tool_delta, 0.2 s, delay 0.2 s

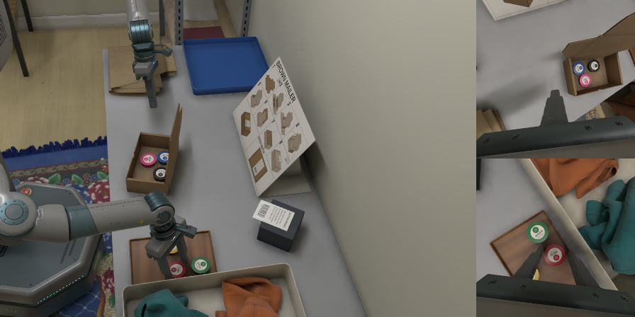R -64 1282 710, 19 97 -12, -50 0 -87, 64. L -196 1181 1300, 15 95 -27, -11 -26 -96, 0. Base. Camera 2092, 7 74 67, 100 -9 0

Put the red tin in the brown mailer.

R499499502500500500485 L500500500 B500500500
